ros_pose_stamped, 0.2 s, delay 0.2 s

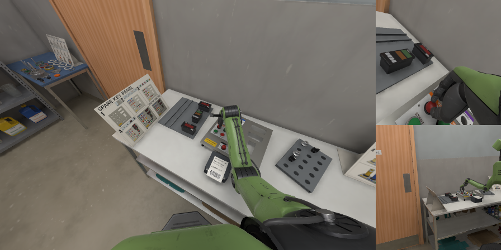R 626 -268 100, 0 0 -100, 94 -33 0, 15, tips 15 30 124, 24 52 126, 6 66 125, -10 40 66. Base. Camera 127 -8 702, 64 -7 -76, -10 -99 0
pose: {position: {x: 0.6264, y: -0.2681, z: 0.0999}, orientation: {x: -0.815, y: -0.579, z: 0.000, w: 0.000}}
gripper: {position: 0.0146}
thumb: {thumb_x: 0.0149, thumb_y: 0.0295, thumb_z: 0.1241}
index: {index_x: 0.0239, index_y: 0.0522, index_z: 0.1255}
middle: {middle_x: 0.0063, middle_y: 0.0661, middle_z: 0.1253}
ring: {ring_x: -0.0099, ring_y: 0.0398, ring_z: 0.0655}
base: {forward: 0.0000, left: 0.0000, turn_left: 0.000}

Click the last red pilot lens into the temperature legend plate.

pose: {position: {x: 0.6258, y: -0.2691, z: 0.0830}, orientation: {x: -0.815, y: -0.579, z: 0.000, w: 0.000}}
gripper: {position: 0.0079}
thumb: {thumb_x: 0.0154, thumb_y: 0.0327, thumb_z: 0.1242}
index: {index_x: 0.0241, index_y: 0.0539, index_z: 0.1256}
middle: {middle_x: 0.0063, middle_y: 0.0595, middle_z: 0.1248}
ring: {ring_x: -0.0100, ring_y: 0.0399, ring_z: 0.0663}
